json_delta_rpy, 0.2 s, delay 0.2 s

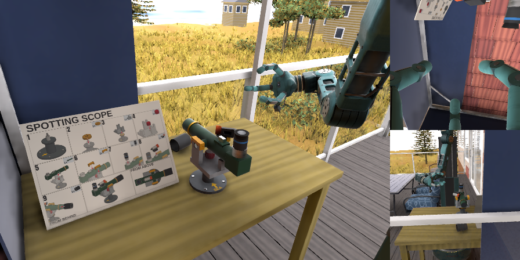R 433 -50 339, 13 99 7, -89 9 44, 83, tips 0 -49 153, 43 25 152, -43 25 153. Base. Camera -143 572 589, 74 -49 -46, -53 -84 4

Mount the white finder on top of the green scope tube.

{"arm": {"position": {"x": -0.1, "y": 0.0, "z": -17.7}}}
